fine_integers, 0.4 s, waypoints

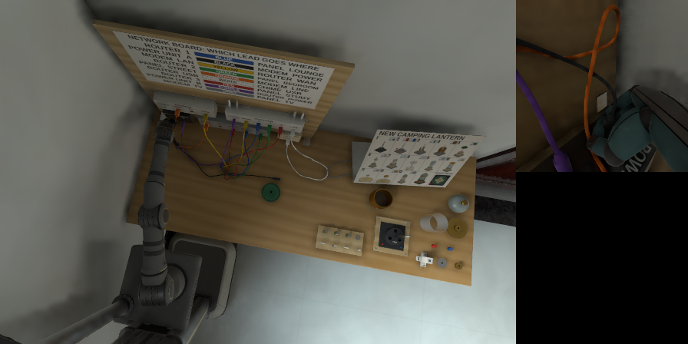R 733 146 64, 69 -29 -66, -1 91 -41, 0, tips 16 31 88, 17 39 90, 6 38 52. Base. Camera 323 -300 1356, 19 2 -98, 18 -98 1
73336,14630,6442,-2058,23336,-4937,0,1628,3121,8806,1671,3926,8962,558,3760,5237,0,0,0

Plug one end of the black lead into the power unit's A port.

73644,14619,6510,-2051,23319,-4937,0,1712,4758,8098,1959,2517,7861,560,3693,5335,1,5,2
